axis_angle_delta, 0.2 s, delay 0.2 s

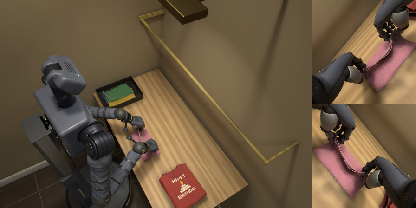R 365 -200 872, 0 0 -100, 98 17 0, 1, tips 16 42 122, 21 57 125, 4 58 124, -13 54 122, -27 57 109. L 392 -47 874, 0 -1 -100, -87 49 0, 0, tips 16 -41 123, 21 -56 125, 4 -56 125, -12 -51 121, -28 -53 110. Base. Camera -48 -697 2248, 39 44 -81, 78 -62 4

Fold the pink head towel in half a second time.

right position: 0.8 -0.2 -0.4; rotation: -0.20 0.95 0.24 2.0; gripper: 0.0; thumb: 0.1 1.0 -0.4; index: -0.1 -0.7 -0.2; middle: 0.0 -0.2 -0.1; ring: 0.0 0.1 0.0
left position: 0.9 -0.1 -0.5; rotation: 0.46 0.87 -0.16 1.9; gripper: 0.0; thumb: 0.0 -0.5 -0.2; index: 0.0 0.3 -0.1; middle: 0.0 0.1 -0.1; ring: 0.0 0.0 0.0
base: 0.0 0.0 0.0
